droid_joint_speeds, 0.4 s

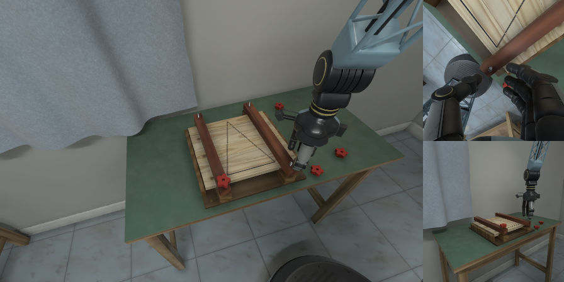R joints -21 25 -34 137 34 25 19, 488 -68 904, 1 0 -100, 49 -87 0, 47, tips 0 -36 176, 30 35 178, 0 34 178, -30 34 178. Torso joints 503. Base. Camera 330 337 1385, 58 -34 -74, -56 -83 -5

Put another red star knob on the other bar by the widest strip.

[0.55, 0.19, 0.11, 0.06, 0.49, -0.15, -0.52, 0.69, 0.000, 0.000, 0.000, 0.000, 0.000, 0.000, 0.000, 0.000, 0.000, 0.000, 0.000, 0.000, 0.000, 0.000, 0.000, 0.000]
